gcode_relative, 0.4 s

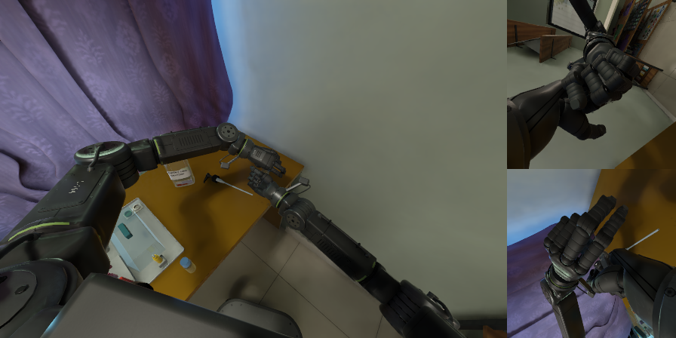R 489 126 978, 16 80 58, 62 37 -69, 0, tips 18 54 89, 18 34 59, 4 32 57, -9 30 54, -19 30 46. L 535 49 926, 31 -47 -83, 42 85 -33, 38, tips 13 -13 104, 20 -64 105, 5 -65 105, -8 -34 55, -18 -33 50. Base. Head 14 49. Camera 130 20 1397, 64 16 -75, 25 -97 0

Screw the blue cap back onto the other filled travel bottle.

T1 G91 G1 X-3.3 Y0.3 Z-5.8 A-1.5 B-2.5 C0.1 S0.0
T2 G91 G1 X-12.5 Y15.2 Z25.8 A1.6 B3.3 C-1.5 S38.0
